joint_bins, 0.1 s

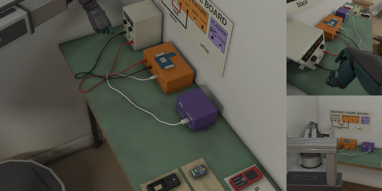R joints -10 86 152 -26 -76 129, 754 42 955, 47 20 -86, -22 -91 -34, 13, tips 17 25 104, 18 70 105, 6 36 87, -9 31 78, -18 32 70. Torso joints 702. Camera -9 -1044 1994, 44 50 -75, 74 -67 -1

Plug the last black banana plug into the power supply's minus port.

125 130 111 120 125 131 47 127 126 129 127 131 128 128 128 128 128 128 128 128 128 128 128
